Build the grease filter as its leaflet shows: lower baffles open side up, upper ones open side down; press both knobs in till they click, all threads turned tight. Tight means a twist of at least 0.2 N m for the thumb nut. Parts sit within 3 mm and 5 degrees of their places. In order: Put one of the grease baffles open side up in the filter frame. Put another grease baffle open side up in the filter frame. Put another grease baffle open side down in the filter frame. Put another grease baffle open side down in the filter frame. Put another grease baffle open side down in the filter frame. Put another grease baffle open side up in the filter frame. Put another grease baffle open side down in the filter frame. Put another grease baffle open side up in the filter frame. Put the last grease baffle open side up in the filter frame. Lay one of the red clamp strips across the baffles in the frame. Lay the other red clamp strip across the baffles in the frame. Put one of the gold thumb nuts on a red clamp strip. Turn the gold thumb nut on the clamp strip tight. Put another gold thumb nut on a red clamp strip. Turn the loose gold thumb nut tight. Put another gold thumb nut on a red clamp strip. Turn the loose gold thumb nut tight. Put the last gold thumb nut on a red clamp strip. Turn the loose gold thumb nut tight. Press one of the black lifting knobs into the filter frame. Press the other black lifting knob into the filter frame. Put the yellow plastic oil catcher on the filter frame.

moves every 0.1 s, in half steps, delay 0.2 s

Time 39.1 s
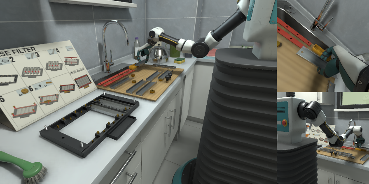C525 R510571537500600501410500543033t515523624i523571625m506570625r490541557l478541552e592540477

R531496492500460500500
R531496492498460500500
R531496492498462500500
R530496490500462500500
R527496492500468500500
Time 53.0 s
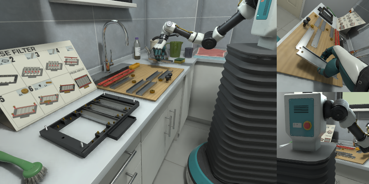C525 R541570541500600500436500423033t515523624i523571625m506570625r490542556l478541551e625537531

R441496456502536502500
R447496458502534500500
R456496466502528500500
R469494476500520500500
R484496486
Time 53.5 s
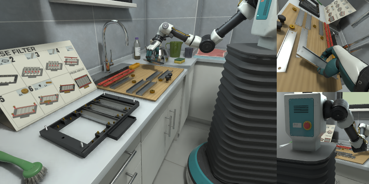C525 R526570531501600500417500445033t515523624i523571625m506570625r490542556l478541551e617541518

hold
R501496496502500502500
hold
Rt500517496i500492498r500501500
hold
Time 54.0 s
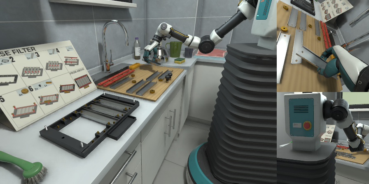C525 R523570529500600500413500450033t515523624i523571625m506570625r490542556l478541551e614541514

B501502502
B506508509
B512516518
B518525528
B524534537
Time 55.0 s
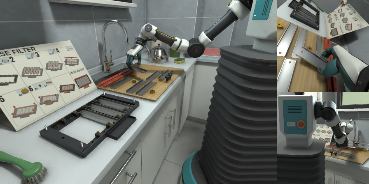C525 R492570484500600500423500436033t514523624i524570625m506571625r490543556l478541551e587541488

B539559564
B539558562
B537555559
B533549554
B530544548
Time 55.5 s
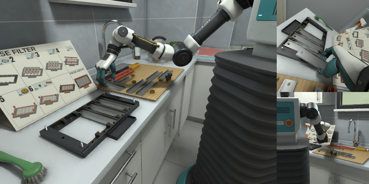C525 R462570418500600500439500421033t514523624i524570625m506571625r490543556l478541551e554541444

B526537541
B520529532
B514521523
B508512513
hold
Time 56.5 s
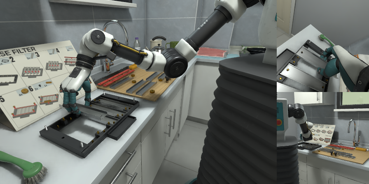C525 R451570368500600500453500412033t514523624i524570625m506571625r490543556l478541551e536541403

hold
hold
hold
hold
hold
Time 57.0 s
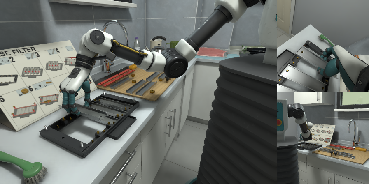C525 R451570367500600500453500412033t515523624i524570625m506570625r490543556l478541551e536541402

R506520501
R508544503
R509562505502502500500
R506556503502502502500
R504544501
R504530501
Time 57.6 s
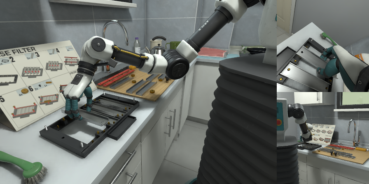C525 R452577367500600500453500412033t515523624i524570625m506570625r490543556l478541551e538543402

R502520500
R502516500
R502508498
hold
hold
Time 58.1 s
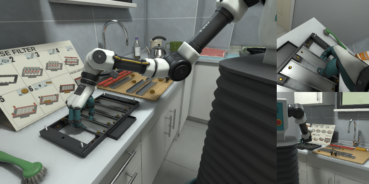C525 R452586368499600501452501412033t515523624i524570625m506570625r490543556l478541551e539545402

Rt501509499i499496500m500496499
Rt501500500i500499500m500499500
Rt500498500i500502500m500502500
Rt500497500i500504500m500504500
hold
Ri500501500
Ri500501500m500501500r500499502l500499501
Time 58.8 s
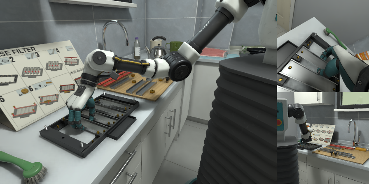C525 R452586368499600501452501412039t515519624i524573625m506573625r490543556l478541551e539545402

Rm500501500r500497504l500499503
Rr500498506l501498506
Rr500499503
Rr500500502
Rr500500502l500500502
hold
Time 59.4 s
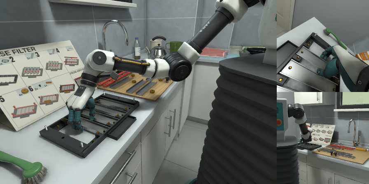C525 R452586368499600501452500412042t515519624i524575625m506575625r490540562l479539556e540545402

R502492500t500506500i500494500m500494500r500500504l500500503
R502476500t500512500i500488500m500488500
R502452500t500512500i500488500m500488500
R502422500500502500500t501504499i500500499m500500499
R501408504500506500500t501512497i499499499m500499498r500500498l500500498
R501428510500518500500t502519495i499496498m500496497r500500497l501500497
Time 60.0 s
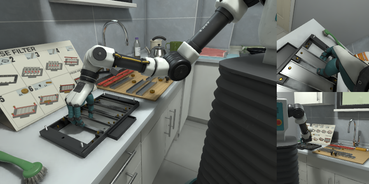C525 R452581368499600501452500412034t514520626i524569626m506569627r490540566l479539560e539544402

R500462518500530500500i499492498m500492497
R499488522498538498500t502518496i499489498m500489497r500500497l501501497
R496494526498540500500r500500497
R499496524500538500500m499490497l500500498
R499496522500536500500r500500497l500500498
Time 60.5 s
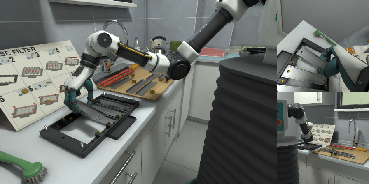C525 R451570371500600500435500424033t515523625i524571626m507571625r490540562l479540556e539544405

R500494518500530500500
R500496512500522500500t501519495r500501497l500501498
R501496506
hold
Rr499501498l500501498
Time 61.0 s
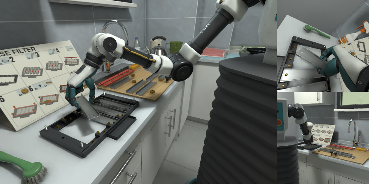C525 R450570376500600500419500442033t515523625i524571626m506571626r490541558l479540553e543547407

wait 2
Rr500502499 B500500498
B500501492
B501502483
B501503474
B501503465
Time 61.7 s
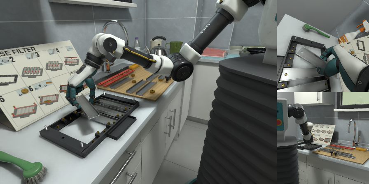C525 R450570377500600500418500443033t515523625i524571626m506571626r490543556l478542551e543547407

B501504457
B502505449
B502506442
R502496498 B502506435
B502507429
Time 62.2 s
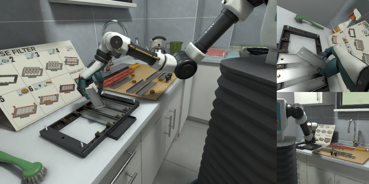C525 R455570397500600500411500455033t515523625i524571626m506571626r490543556l478542551e551547414

B502507425
B503508421
B503508417
B503508416
B503508414
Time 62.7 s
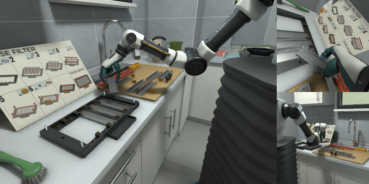C525 R470570433500600500402500479033t515523625i524571626m506571626r490543556l478542551e567547425

B503508415
B503508415
B502508417
B502508420
B502507425
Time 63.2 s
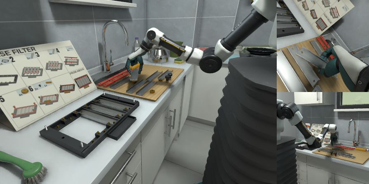C525 R499570469500600500400500510033t515523625i524571626m506571626r490543556l478542551e589547431

B503507430
B502506435
B502506442
B502505449
B501504457
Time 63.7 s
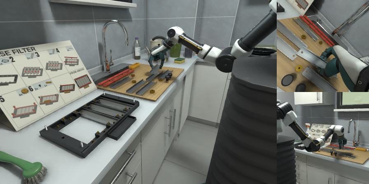C525 R532570491500600500407500536033t515523625i524571626m506571626r490543556l478542551e609547431

B501503466
B501503475
B501502483
hold
hold
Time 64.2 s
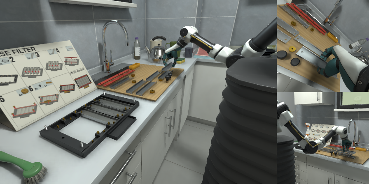C525 R553570499500600500413500549033t515523625i524571626m506571626r490543556l478542551e620547429

hold
hold
R499496492500492500500
R496496485500484500500
R495496479500474500500
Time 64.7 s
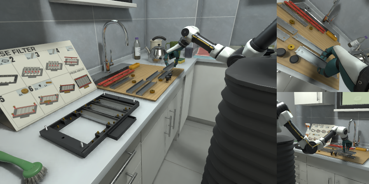C525 R555570500500600500414500550033t515523625i524571626m506571626r490543556l478542551e621547428

R495496475500468500500
R496494473500464500500
R494494471500464500500
R492494471500464500500
R492496471500462500500
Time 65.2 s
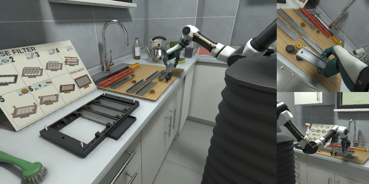C525 R554570496500600500405500531033t515523625i524571626m506571626r490543556l478542551e622546430

R494496471500464502500
R496496473500466502500
R497496477500472500500
R496496483500480500500
hold
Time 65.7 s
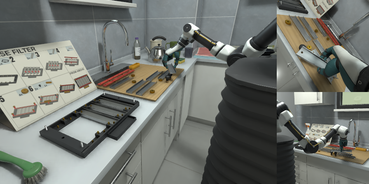C525 R552570489500600500400500502033t515523625i524571626m506571626r490543556l478542551e622545431

hold
hold
R500496498500500500500i498489497m500491497
B500500504
B500501513
B500502524
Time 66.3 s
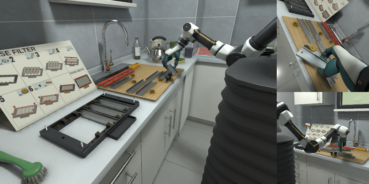C525 R551570488500600500400500493033t515523625i524571626m506571626r490543556l478542551e621545431

B501502534
B501502543
R500496498 B501503551
B501504559
B501504566
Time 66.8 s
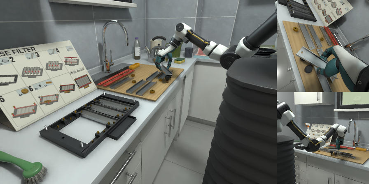C525 R537570481500600500401500483033t515523625i523570625m506570625r490543556l478542551e612545432

B501504573
B501505577
B501505581
B501505584
B501505585
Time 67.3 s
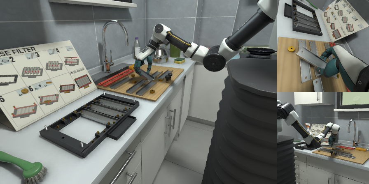C525 R505570459500600500408500460033t515523625i523570625m506570625r490543556l478542551e589545429

B501506584
B501505583
B501505581
B501505576
B501505572
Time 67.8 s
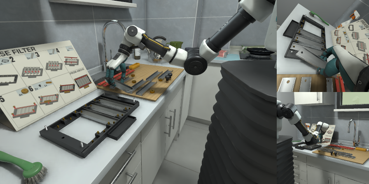C525 R473570421500600500425500434033t515523625i523570625m506570625r490543556l478542551e562545418

B501504566
B501503559
B501503551
B501502542
B500502533
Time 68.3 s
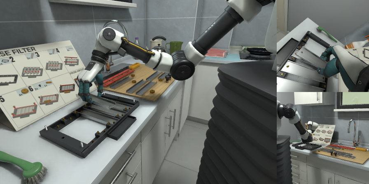C525 R456570383500600500444500417033t515523625i523570625m506570625r490543556l478542551e543545403

B500502523
B500501513
hold
hold
hold
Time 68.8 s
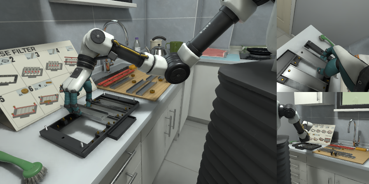C525 R452570366500600500453500412033t515523625i523570625m506570625r490543556l478542551e537545395

hold
hold
R502518502
R501542504
R503560506500500498500
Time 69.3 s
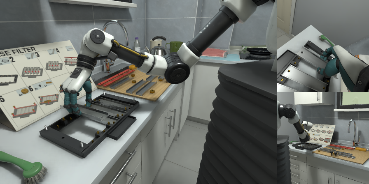C525 R452570366500600500453500412033t515523625i523570625m506570625r490543556l478542551e537545395

R501556504
R502542502
R502528498
R502518498
R502514498
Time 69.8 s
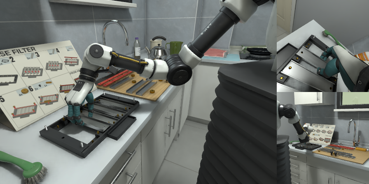C525 R452583368501600500453500412033t515523625i523570625m506570625r490543556l478542551e539546395

R502508498
R502502498
hold
hold
Rt502514497i500493498m500494498
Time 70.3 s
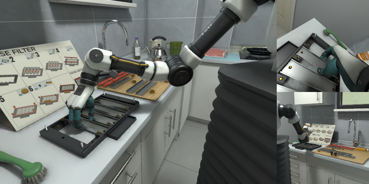C525 R452586368501600500453500412033t515523625i523570625m506570625r490543556l478542551e539547394

Rt501505499i500498499m500498499
Rt500499500i500501500m500501500
Rt500497500i499503500m500503500
Rt500496500i499504500m500505500
Rm500504500
Ri500502500m500502500r500499502l500499501
Rr500498504l500499504
R502494498
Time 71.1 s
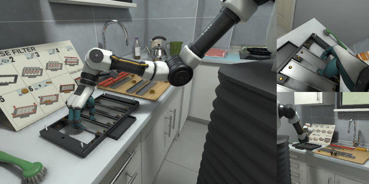C525 R452586368501600500453500412042t515518625i523575625m507576625r490543556l478542551e539547394

R502478498l501499502
R502460500r500500501l501500501
R502450500i501500500r500500502l501499502
R502454498l500499503
R503468496r500500502l500499504
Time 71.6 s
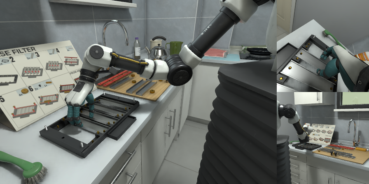C525 R452581368500600500453500412043t515518625i523575625m507576625r490541560l479540555e539546395

R502484498t500501500r500500502l500500502
Rr500500502l501500502
Rr500500502
Rr500500502
R502484500500502500500t500512500i500488500m500488500r500499502
R502460500500504500500r500499502
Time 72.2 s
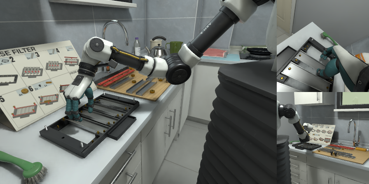C525 R452577368501600500453500412042t515518625i524575625m507576625r490541564l479539559e538545395

R497452504500512500500t500512500i500488500m500487500
R493464509500524500500t500505499i499498500m500498499
R488484515500534500500t500503500i500497500m500497500
R488494516500538500500t500504499i499497499m500497499
R487496518502540500500t501510497i499493498m499493498r500500497l500500498
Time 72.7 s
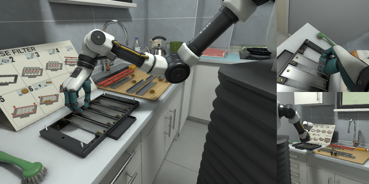C525 R451570369501600500444500417017t515532624i524563625m507563625r490540566l479539559e537545397

R488496516502540502500t500503499i500498499m500499499r500500499l500500501
R488496516502540502500t500498501i501501501m500501501r500500501l500500501
R488498516500538502500r500500502l500500501
R488496515500534500500
R492496511500526500500
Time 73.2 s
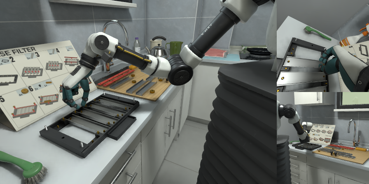C525 R447570374500600500420500440010t515535624i524560625m506560625r490540566l479539560e540547396

R495496507502518500500t500499500
hold
hold
hold
hold
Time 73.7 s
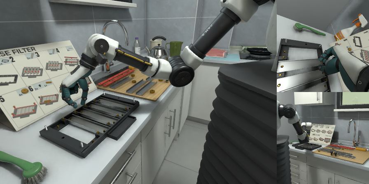C525 R445570376500600500411500454013t515533624i524560626m506561625r490540566l479539560e541548395

B500500495
B500499486
B500499476
B500498466
B499498456
B499497447
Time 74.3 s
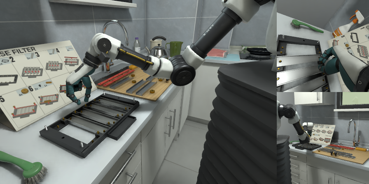C525 R447570384500600500409500458013t515533624i524560626m506561625r490540566l479539560e543548397

B499497439
B500496432
B500496428
B499496422
B499496419
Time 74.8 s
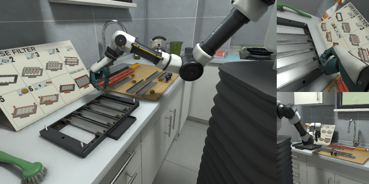C525 R461570417500600500402500478013t515533624i524560626m506561625r490540566l479539560e555548409

B499495417
B499495416
B499496417
B499496418
B499496422
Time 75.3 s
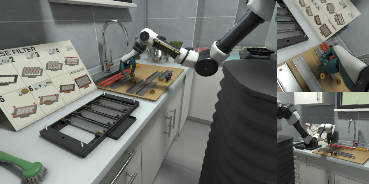C525 R491570458500600500400500508013t515533624i524560626m506561625r490540566l479539560e578548422

R501496496 B499496426
B499496431
B499496439
B500497445
B500498454
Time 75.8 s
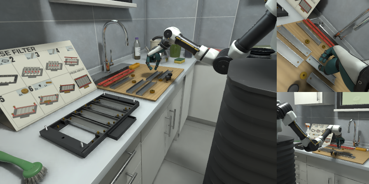C525 R527570486500600500406500535013t515533624i524560626m506561625r490540566l479539560e603548427

B500498464
B500499473
B500499483
hold
hold
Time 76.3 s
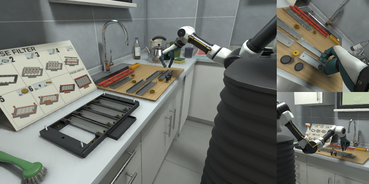C525 R548570496500600500412500547013t515533624i524560626m506561625r490540566l479539560e617548428

hold
R500500498
R504518501
R509538505500502500500
R509552505
R506552503
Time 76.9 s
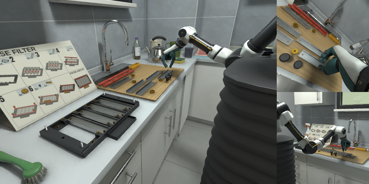C525 R549571496500600500412500548013t515533624i524560626m506561625r490540566l479539560e618548427

R502544498
R500532498
R501516496
R501504496
hold
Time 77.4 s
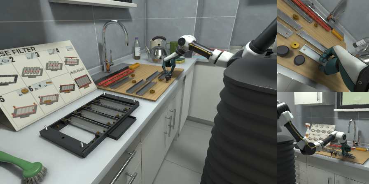C525 R551583498500600500413500549013t515533624i524560626m506561625r490540566l479539560e619549425

hold
Ri500501500
Rt500505500i500495500m500495500
hold
Rt500505500i500494500m500494500
Rt500505500i500494500m500494500
Rt500504500i500494500m500495500
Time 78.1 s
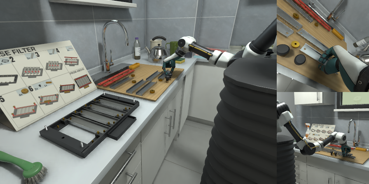C525 R551584497500600500413500549006t515536624i524557626m506557626r490540566l479539560e620550425

Rm500499500
Rt500507497i498497498m500497498r500500499
Rt501513495i497494497m499494497r500500497l501500497
Rt502518492i497492495m499492495
Rt502517493i498492496r500500497
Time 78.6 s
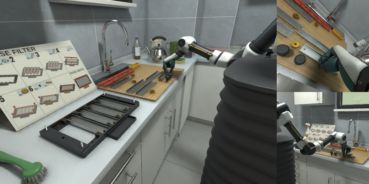C525 R551584497500600500413500549000t515539625i525553626m507553626r490540566l479539560e620550425

Ri498491497m499492496r500500497l501500497
Rr500500497
Rr500500497
Rr500500497l500500498
R500486498
